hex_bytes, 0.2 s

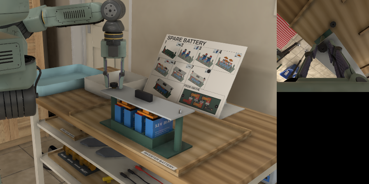R -79 316 1072, 0 100 0, 100 0 3, 34. Base. Camera 471, 1 31 95, 100 -2 0

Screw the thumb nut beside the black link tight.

8008008008008013D2D30800800800
